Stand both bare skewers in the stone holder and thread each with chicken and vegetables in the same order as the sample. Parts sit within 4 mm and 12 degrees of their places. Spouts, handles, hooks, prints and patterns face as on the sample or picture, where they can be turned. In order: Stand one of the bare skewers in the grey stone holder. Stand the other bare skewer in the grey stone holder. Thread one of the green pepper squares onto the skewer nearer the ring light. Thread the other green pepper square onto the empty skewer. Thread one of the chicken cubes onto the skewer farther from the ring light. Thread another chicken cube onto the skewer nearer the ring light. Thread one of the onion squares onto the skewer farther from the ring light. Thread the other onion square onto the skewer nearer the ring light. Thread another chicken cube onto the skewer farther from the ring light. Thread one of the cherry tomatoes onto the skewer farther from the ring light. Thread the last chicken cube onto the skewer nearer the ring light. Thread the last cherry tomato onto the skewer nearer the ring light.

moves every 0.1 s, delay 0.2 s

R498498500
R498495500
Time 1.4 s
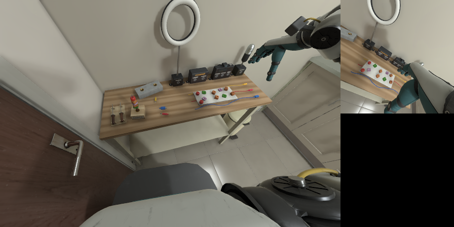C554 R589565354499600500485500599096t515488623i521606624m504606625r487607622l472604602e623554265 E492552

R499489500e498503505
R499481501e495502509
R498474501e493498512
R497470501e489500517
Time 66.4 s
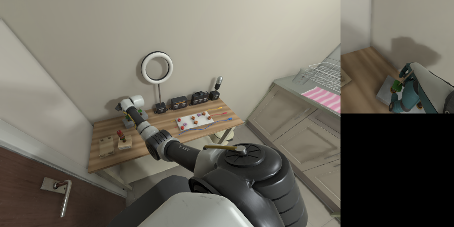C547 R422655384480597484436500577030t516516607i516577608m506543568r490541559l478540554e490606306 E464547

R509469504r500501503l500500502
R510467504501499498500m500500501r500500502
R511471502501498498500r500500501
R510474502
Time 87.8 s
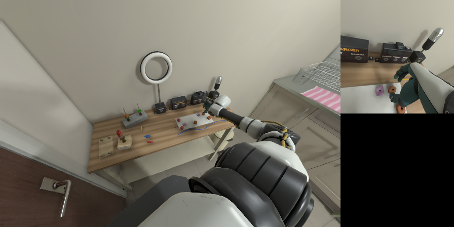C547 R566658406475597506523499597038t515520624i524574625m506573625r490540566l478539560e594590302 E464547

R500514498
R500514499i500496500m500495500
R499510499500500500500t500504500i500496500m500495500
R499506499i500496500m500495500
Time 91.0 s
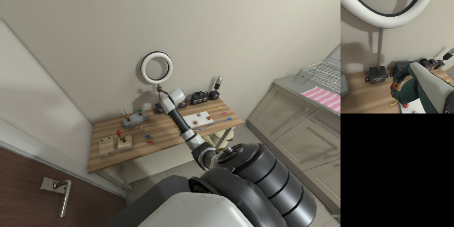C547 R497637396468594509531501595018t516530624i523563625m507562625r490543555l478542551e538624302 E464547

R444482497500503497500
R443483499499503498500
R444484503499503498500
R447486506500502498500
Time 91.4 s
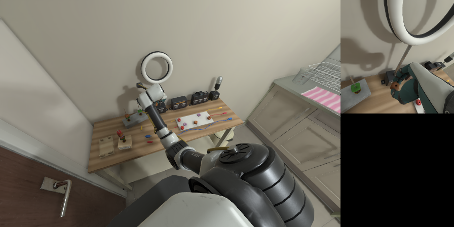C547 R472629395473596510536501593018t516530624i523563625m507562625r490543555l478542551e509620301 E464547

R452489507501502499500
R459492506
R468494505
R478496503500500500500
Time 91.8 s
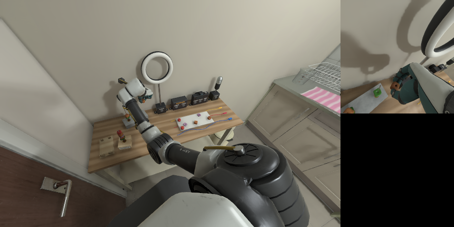C547 R451625397475596510539500592018t516530624i523563625m507562625r490543555l478542551e491609303 E464547

R486498502
R493499500
R497499499501500500500
hold
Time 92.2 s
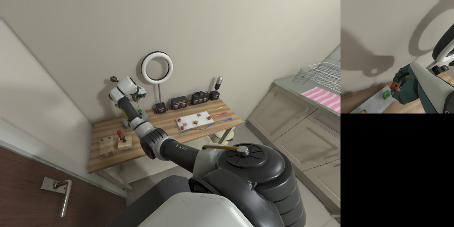C547 R442624399476596510539500592018t516530624i523563625m507562625r490543555l478542551e485602305 E464547

hold
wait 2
Rt500515495
R501498498
R502498498
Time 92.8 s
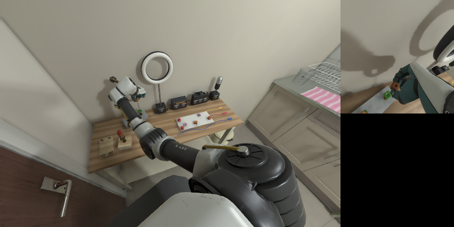C547 R442625399476596511539500592018t516530624i523563625m507562625r490543555l478542551e485602305 E464547

hold
R500498499
hold
hold
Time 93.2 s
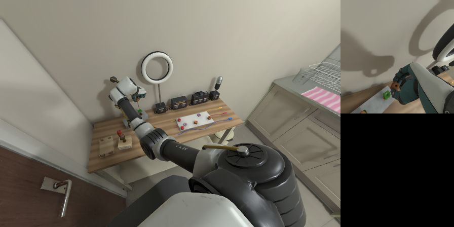C547 R442625399476596511539500592018t515530624i523562625m507562625r490543555l478542551e485602305 E464547

R499499498t501518494i499492497m499489495
R499500498t501523493i499490497m499487494
R499503498t501523492
R499505498t502524492i499490497
R500507498
R500507498
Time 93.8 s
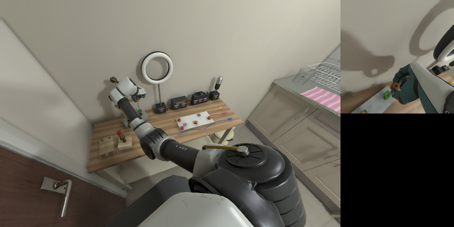C547 R442625399476596511539500592017t515530624i524562625m506561625r490543555l478542551e485602305 E464547

R500505498
R500505498
hold
hold
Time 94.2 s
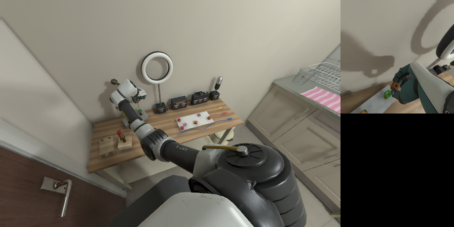C547 R442628399476596511539499592017t515530624i524562625m506561625r490543555l478542551e485603305 E464547

hold
R499504498
R499507498
R499510498
R500514497
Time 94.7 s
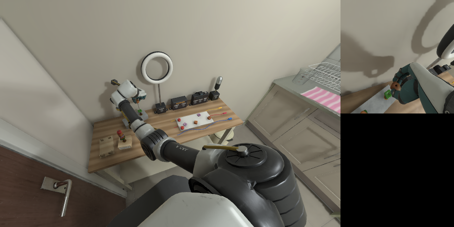C547 R442628399475596511539499592016t515530624i524562625m506561625r490543555l478542551e485603305 E464547

R500518497
R500521497
R500522498
R500521498
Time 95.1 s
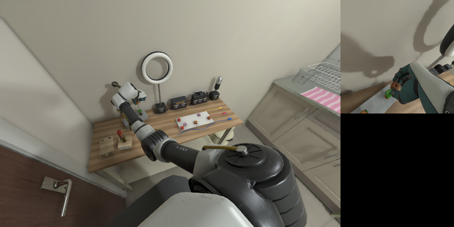C547 R442632400475596512539499592016t516530624i524562625m506561625r490543555l478542551e486604305 E464547

R500521498
R500521497
R500521497
R500521497
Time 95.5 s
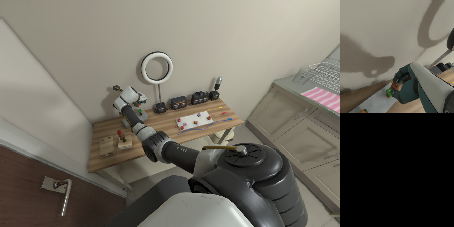C547 R442638400475596511539499592016t516530624i524562625m506561625r490543555l478542551e486605304 E464547

R500522497
R500522497
R500521498
R500520498
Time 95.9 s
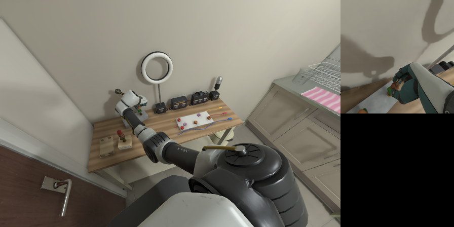C547 R442643400475596512539499592016t516530624i524562625m506561625r490543555l478542551e487606304 E464547

R500518497
R500517497
R500514498
R500514497
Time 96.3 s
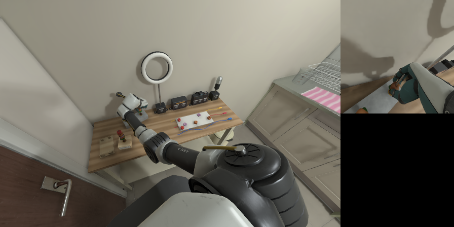C547 R442649400475596512539499592016t516530624i524562625m506561624r490543555l478542551e488607304 E464547

hold
hold
R500516498
R500518497
hold
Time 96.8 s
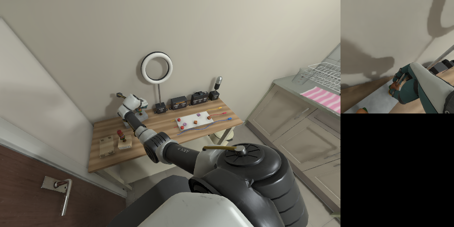C547 R441649400475596512539498592016t516530624i524562625m506561624r490543555l478542551e488607305 E464547

hold
R500512497
R500508497
R500505497
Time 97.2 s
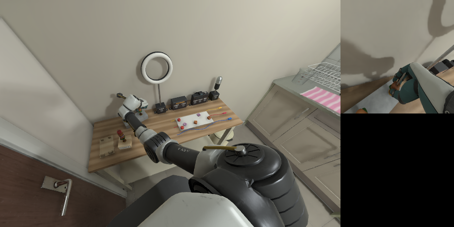C547 R441650400475596512539498592016t516530624i524561625m506560623r490543555l478542551e488607305 E464547

R500503497t501519494i498492498m500492498
R500501497t500506498i499497499m500497499
R500500497t500499500i500501500m500501500
R500499497t500497500i500503500m500503500
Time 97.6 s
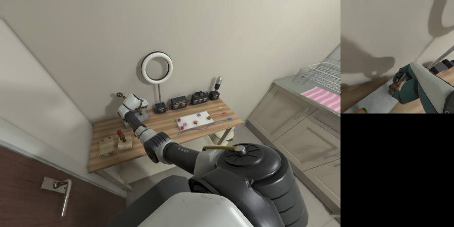C547 R442650400475596511539499592016t516530624i524562625m506561624r490543555l478542551e488607304 E464547

R500497497t500496500i500505500m500505500
R500494498t499487500i500515500m500515500r500498504l500498504
R500491498t499489500i500512500m500514501r500499503l500499503
R503487498t499493500m500509501r500498506l501498505
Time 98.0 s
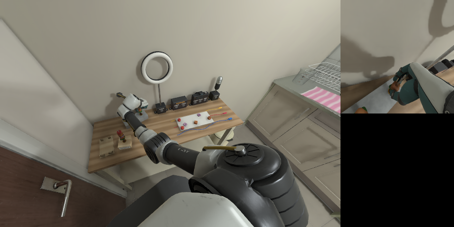C547 R442650399476596511539500592023t516526624i524565625m506564624r490543555l478542551e488607303 E464547

R507483497499499500500l501499503
R513481497499498499500
R518480497499497499500r500500502l500500502
R521483497499496499500r500500502
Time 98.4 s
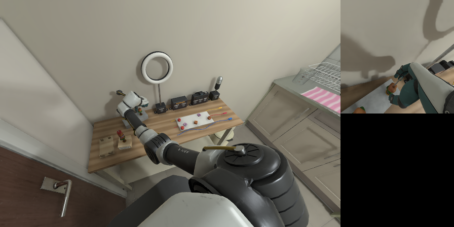C547 R444644398476596510538500592046t515516624i524577625m506577625r490541562l479539556e489608303 E464547

R521485498500496499500r500500502l500500502
R517491498500497499500r500500502
R513494499499498500500r500500502l501500502
R507497498499498500500
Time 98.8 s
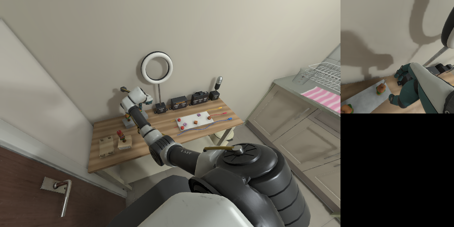C547 R452638398476597508533500594046t515516624i524577625m506577625r490541564l478539558e493611302 E464547

R502498498500499500500
hold
hold
hold
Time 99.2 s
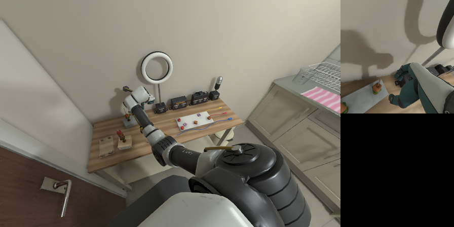C547 R455638398476597507531501595046t515516624i524577625m506577625r490541566l479539560e495613302 E464547

R500498499i500502501
Rt500494501i498509502m499491497
Rt499484501i495518501m498475480
Rt500476499i495520499m499468460
Rt500479498i494519497m501480461
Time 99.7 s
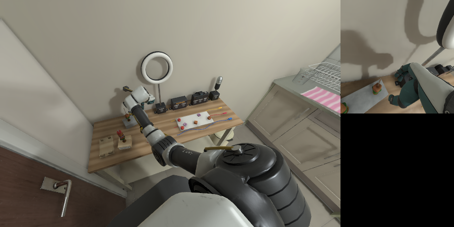C547 R455638398476597507532501595050t515512625i523584627m506571623r490541566l479539560e495613302 E464547

Ri495511497m501492475
Rm501499488
Rm500499494
Rm500500496
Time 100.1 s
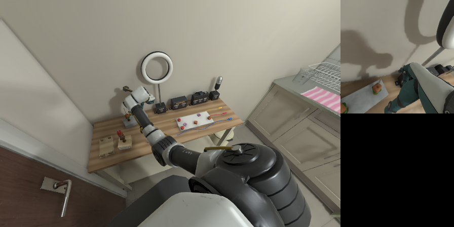C547 R455638398476597507532501595071t515489623i516605624m506544580r490541566l479539560e495613302 E464547

hold
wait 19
R504499498500499500500t500515501i500483500
R509501498500498500500t500516501i500482498
R517503497500497499500t500513498i500485493
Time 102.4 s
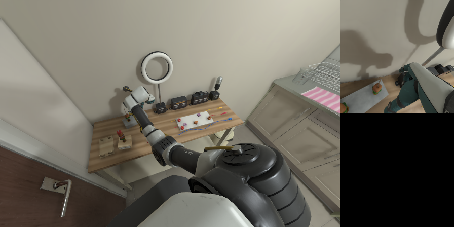C547 R455638398476597507532501595072t515488623i515606623m506544574r490541566l479539560e495613302 E464547

R524504496500495499500t500508493i501487484
R533506495501493499500t501511485i501489486
R541508495501491499500t501510485i502490492
R548509496501489498500t501511489i501497498
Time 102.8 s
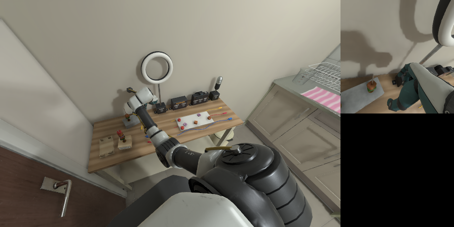C547 R461639397477597506528501596042t515506622i515582616m506544574r490541566l479539560e500616302 E464547

R553509497501488498500t500504496i500496500
R556510499501487498500t500503499i500498500
R556510500500486498500t500501499i500498499
R556509502500486498500t500506498i501494498m500500498r500500498l500500498
